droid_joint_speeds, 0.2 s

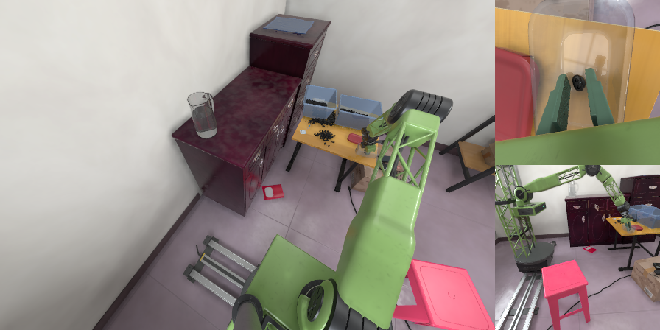R joints -1 72 71 135 -26 101, 1114 -65 528, 29 -31 -90, -86 -50 -10, 23. Torso joints 538. Base. Camera 1 235 1449, 48 32 -81, 55 -84 0

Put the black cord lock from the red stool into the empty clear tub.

[0.00, -0.12, 0.06, 0.09, -0.05, -0.11, 0.78, 0.000, 0.000, 0.000, 0.00]
